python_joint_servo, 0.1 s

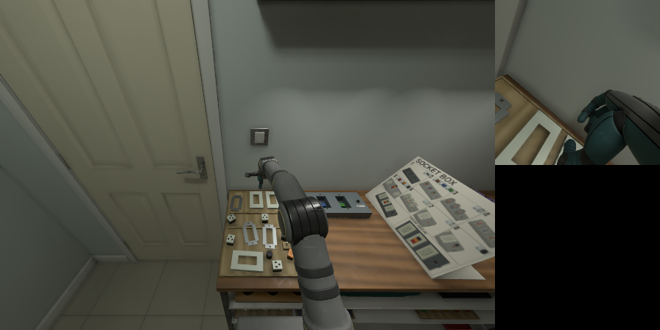R joints -14 41 -8 68 0 35 15, 660 93 125, -1 6 -100, 100 -7 -1, 18, tips 14 18 91, 14 59 91, 5 37 63. Torso joints 536. Base. Camera 28 159 677, 82 0 -57, 0 -100 0
arm.servo_j([-0.239, 0.720, -0.140, 1.185, 0.000, 0.613, 0.254])
arm.gripper.move(0.018)
arm.move_thumb(0.014, 0.018, 0.091)
arm.move_index(0.014, 0.059, 0.091)
arm.move_middle(0.005, 0.037, 0.063)
torso.move(0.536)
base.move(0.000, 0.000, 0.000)

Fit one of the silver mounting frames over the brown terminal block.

arm.servo_j([-0.415, 0.911, -0.223, 0.956, -0.072, 0.680, 0.455])
arm.gripper.move(0.017)
arm.move_thumb(0.014, 0.018, 0.090)
arm.move_index(0.014, 0.057, 0.091)
